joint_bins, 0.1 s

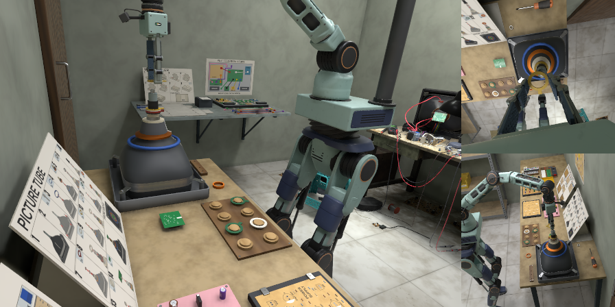R joints -1 50 -38 57 28 81 -35, 631 -177 378, -1 0 -100, 9 -100 -1, 48. Torso joints 426. Base. Camera 857 801 480, -44 -83 -34, -89 45 6

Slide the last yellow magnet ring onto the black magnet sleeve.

129 129 128 130 130 125 128 69 128 128 128 128
